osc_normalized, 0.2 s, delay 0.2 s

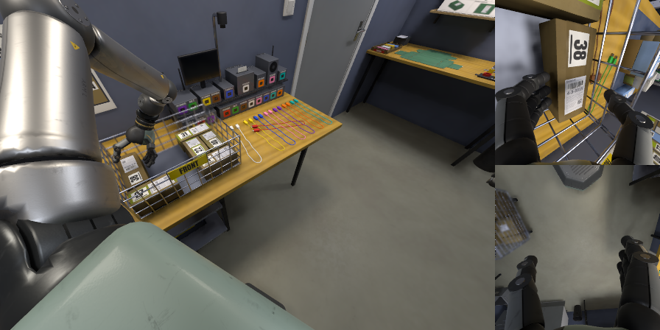R 439 -304 395, 0 0 -100, 48 88 0, 126, tips 0 -75 145, 23 74 147, 0 74 147, -23 74 147. L 317 645 119, -56 25 -79, -72 32 61, 85, tips 0 52 145, 23 -50 147, 0 -50 147, -23 -50 147. Base. Head 29 49. Camera 123 39 615, 58 32 -75, 48 -88 0

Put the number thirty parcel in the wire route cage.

[0.000, 0.000, 0.000, 0.000, 0.000, 0.000, -1.00, 0.000, 0.000, 0.000, 0.000, 0.000, 0.000, 0.000, 0.000, 0.000, 0.000, 0.000, 0.000, -0.064, 0.041, 0.240, -0.025, -0.045, 0.000, -0.37, 0.000, 0.000, 0.000, 0.000, 0.000, 0.000, 0.000, 0.000, 0.000, 0.000, 0.000, 0.000, 0.000, 0.000, 0.000, 0.000, 0.000]
